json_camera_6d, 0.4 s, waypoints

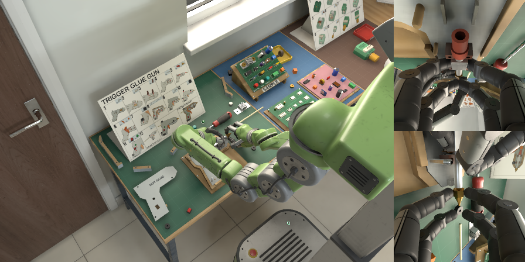R 151 10 1498, -44 -8 89, -42 -86 -29, 13, tips 18 -15 147, 18 14 147, -18 11 147, -18 -11 146. L 91 37 1467, 56 6 83, -61 -65 46, 13, tips 18 14 145, 18 -15 145, -18 -5 145, -18 4 145. Base. Camera 2009, 0 -58 -81
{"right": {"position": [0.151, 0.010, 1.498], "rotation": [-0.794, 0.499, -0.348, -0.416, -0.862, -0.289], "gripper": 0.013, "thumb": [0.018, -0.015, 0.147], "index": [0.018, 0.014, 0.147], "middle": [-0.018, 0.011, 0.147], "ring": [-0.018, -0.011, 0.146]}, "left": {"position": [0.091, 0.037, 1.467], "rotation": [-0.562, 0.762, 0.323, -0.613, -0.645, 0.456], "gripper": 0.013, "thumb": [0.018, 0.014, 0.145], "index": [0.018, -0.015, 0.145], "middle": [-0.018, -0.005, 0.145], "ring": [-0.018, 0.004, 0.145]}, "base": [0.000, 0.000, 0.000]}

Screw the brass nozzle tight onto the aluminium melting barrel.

{"right": {"position": [0.149, 0.009, 1.498], "rotation": [-0.795, 0.496, -0.349, -0.562, -0.819, 0.116], "gripper": 0.000, "thumb": [0.018, 0.000, 0.140], "index": [0.018, -0.007, 0.136], "middle": [-0.018, -0.010, 0.136], "ring": [-0.018, 0.009, 0.135]}, "left": {"position": [0.093, 0.042, 1.471], "rotation": [-0.559, 0.764, 0.321, -0.611, -0.642, 0.462], "gripper": 0.000, "thumb": [0.018, -0.014, 0.129], "index": [0.017, 0.026, 0.119], "middle": [-0.018, 0.033, 0.116], "ring": [-0.018, -0.034, 0.115]}, "base": [0.000, 0.000, 0.000]}
